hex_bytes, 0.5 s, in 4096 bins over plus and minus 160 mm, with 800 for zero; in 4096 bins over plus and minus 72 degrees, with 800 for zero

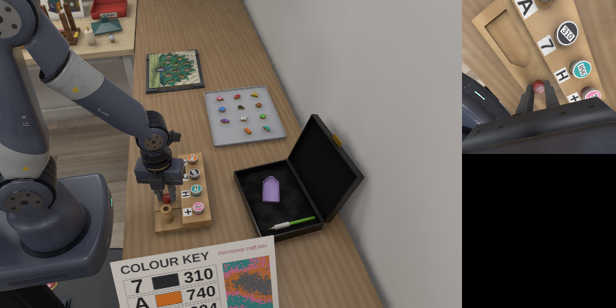R -183 721 576, 0 100 0, 100 0 -8, 23. Base. Camera 758, -2 70 71, 100 2 0

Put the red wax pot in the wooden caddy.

7FD80783E800800800D42800800800
